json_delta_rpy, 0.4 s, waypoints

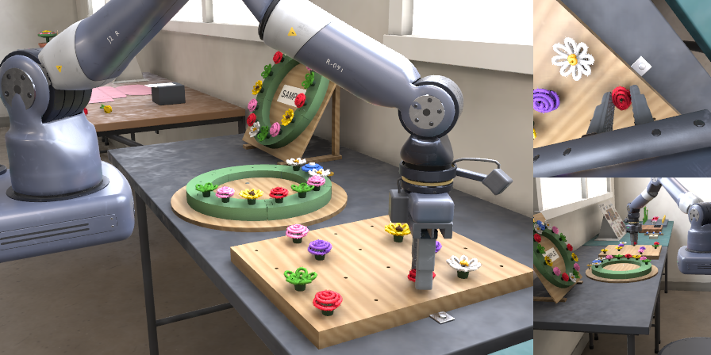R 462 -446 45, 0 0 -100, -50 -86 0, 25. Base. Camera -17 -1006 396, 40 87 -29, 91 -42 -2

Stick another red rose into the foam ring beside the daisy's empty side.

{"arm": {"position": {"x": 0.6, "y": 6.7, "z": 34.8}, "rotation": {"roll": -0.1, "pitch": 0.0, "yaw": 0.0}, "grip": 0.17}, "base": {"forward": 0.0, "left": -0.2, "turn_left": 0.0}}
